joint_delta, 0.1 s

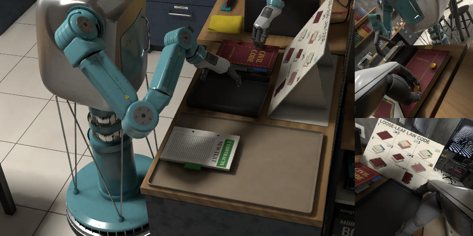R joints 56 25 -62 129 24 -96 84, 443 -20 103, 1 33 -94, 100 -4 0, 96, tips 15 -12 123, 21 106 124, 4 106 125. L joints 80 49 -78 62 117 -88 -101, 511 328 46, -1 -1 -100, 33 94 -1, 15, tips 14 -32 124, 24 -62 125, 6 -61 124. Torso joints 256. Base. Camera 806 -1446 1143, -27 73 -63, 95 30 -5

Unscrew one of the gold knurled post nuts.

R500500501501501500500500 L550397438377458354254499t500500500i500501500m500500500 B500500500
